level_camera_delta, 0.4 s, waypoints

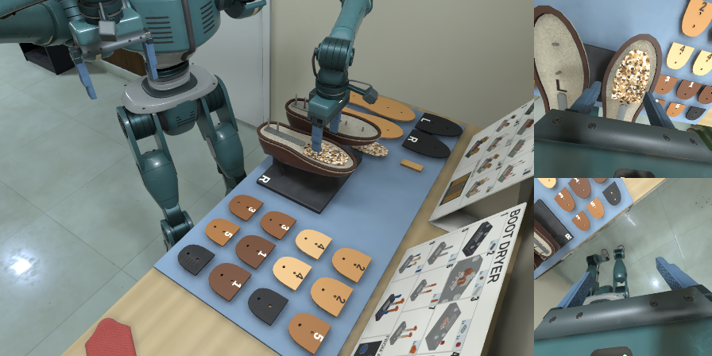R -274 397 670, 0 100 0, -82 0 -57, 110. L 136 589 743, 0 100 0, -57 0 -82, 75. Base. Camera 786, 0 70 72, 100 0 0

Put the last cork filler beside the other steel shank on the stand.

R500500501 L556490566500500499500 B500501500
